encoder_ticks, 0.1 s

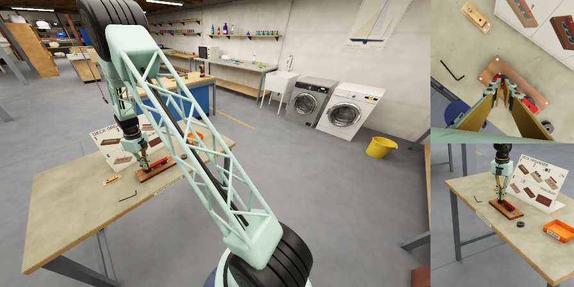R joints -3 46 98 0 36 150, 840 50 75, 0 0 -100, 55 -83 0, 9. Torso joints 166. Base. Camera 44 152 769, 59 -53 -61, -67 -74 0
2009,2576,3163,2052,2453,3750,9,166,0,0,2048

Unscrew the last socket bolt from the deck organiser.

2008,2577,3162,2051,2455,3655,0,166,0,0,2048
